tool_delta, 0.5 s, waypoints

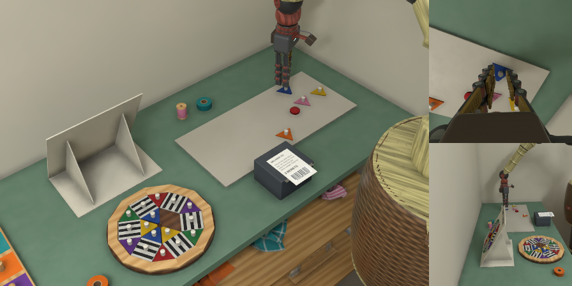R 181 1008 1382, 0 100 -1, 49 1 87, 24. Camera 1066, -3 68 73, 100 5 0

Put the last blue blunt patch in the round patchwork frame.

R499500521499500500483
